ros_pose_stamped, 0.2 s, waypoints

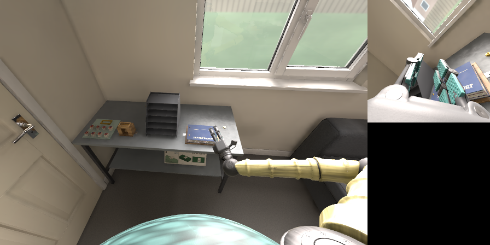R 678 -314 183, 99 4 11, 12 -46 -88, 37. Base. Head -11 43. Camera 132 -17 808, 72 -14 -68, -19 -98 0
pose: {position: {x: 0.6782, y: -0.3143, z: 0.1826}, orientation: {x: -0.576, y: 0.333, z: -0.632, w: 0.398}}
gripper: {position: 0.0370}
base: {forward: 0.0000, left: 0.0000, turn_left: 0.000}
head: {pan: -0.194, tilt: 0.750}

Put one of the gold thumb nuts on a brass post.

pose: {position: {x: 0.6842, y: -0.3212, z: 0.2183}, orientation: {x: -0.593, y: 0.253, z: -0.649, w: 0.403}}
gripper: {position: 0.0420}
base: {forward: 0.0001, left: 0.0000, turn_left: 0.000}
